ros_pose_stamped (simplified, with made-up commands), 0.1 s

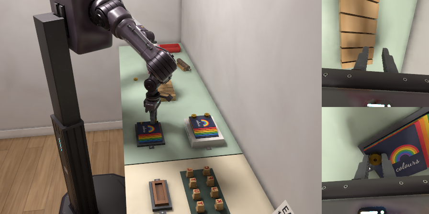R 246 -247 42, 0 0 -100, -80 -59 0, 24. L 496 -14 125, 52 -8 -85, 76 -41 50, 28. Base. Camera -513 -1357 913, 51 70 -51, 80 -59 -2
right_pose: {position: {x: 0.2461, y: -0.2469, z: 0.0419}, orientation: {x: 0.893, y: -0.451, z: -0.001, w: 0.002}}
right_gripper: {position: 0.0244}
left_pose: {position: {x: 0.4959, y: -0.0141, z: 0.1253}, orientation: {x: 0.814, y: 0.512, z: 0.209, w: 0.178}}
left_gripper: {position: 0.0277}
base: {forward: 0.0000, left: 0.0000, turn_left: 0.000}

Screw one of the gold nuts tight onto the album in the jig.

right_pose: {position: {x: 0.2461, y: -0.2468, z: 0.0422}, orientation: {x: 0.892, y: -0.453, z: -0.002, w: 0.002}}
right_gripper: {position: 0.0344}
left_pose: {position: {x: 0.4959, y: -0.0141, z: 0.1252}, orientation: {x: 0.814, y: 0.512, z: 0.209, w: 0.178}}
base: {forward: -0.0001, left: 0.0001, turn_left: 0.000}
